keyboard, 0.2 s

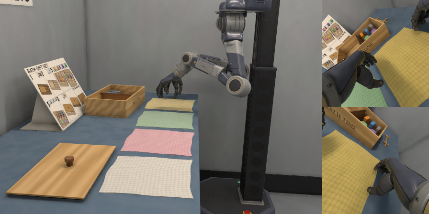R 83 425 1965, -1 100 -5, -99 0 16, 60, tips 15 9 124, 21 84 126, 4 84 125, -13 84 122, -27 87 109. L 48 400 1744, 1 100 4, 94 0 -34, 60, tips 15 -9 125, 21 -84 125, 4 -84 125, -12 -85 122, -28 -87 110. Base. Camera 475, 0 26 97, 100 -2 0

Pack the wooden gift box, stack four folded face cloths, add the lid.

R> d1 f11 s1 x1 L> f17 w8 q6
